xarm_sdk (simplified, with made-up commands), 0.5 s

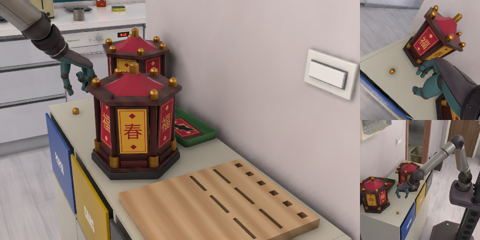R 505 311 1013, 0 0 -100, 98 19 0, 33, tips 15 23 125, 24 70 125, 6 71 126, -10 40 66, -22 39 59. Base. Camera 155 -830 1450, 48 77 -42, 85 -52 2
arm.set_servo_cartesian([505.4, 311.5, 1013.2, -179.7, 0.0, 101.1])
arm.set_gripper_position(289)
arm.move_thumb(15.3, 22.9, 124.9)
arm.move_index(24.0, 70.3, 125.4)
arm.move_middle(5.9, 70.9, 125.5)
arm.move_ring(-9.8, 40.1, 65.8)
arm.move_little(-21.6, 39.0, 59.4)
base.move(0.0, 0.0, 0.0)

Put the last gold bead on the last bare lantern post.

arm.set_servo_cartesian([516.5, 389.6, 946.1, -180.1, -0.2, 98.3])
arm.set_gripper_position(290)
arm.move_thumb(15.4, 23.0, 124.9)
arm.move_index(24.1, 70.2, 125.4)
arm.move_ring(-9.9, 40.4, 65.3)
arm.move_little(-21.4, 38.9, 59.5)
